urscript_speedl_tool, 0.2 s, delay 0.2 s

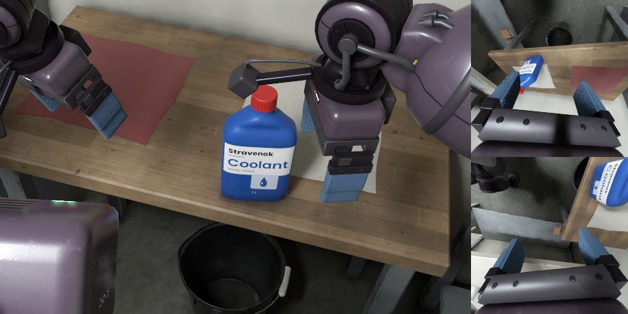R 126 437 412, 0 100 0, -12 0 99, 94. L -164 469 507, 32 93 16, -78 17 60, 94. Camera 1519, 4 73 68, 100 -5 0

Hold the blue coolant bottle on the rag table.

speedl(in_tool([0.104, 0.137, 0.046, -0.01, -0.01, 2.09]), a=5) # right
rq_move(0) # right
speedl(in_tool([-0.082, 0.057, 0.161, 0.39, -0.51, 0.62]), a=5) # left
rq_move(0) # left
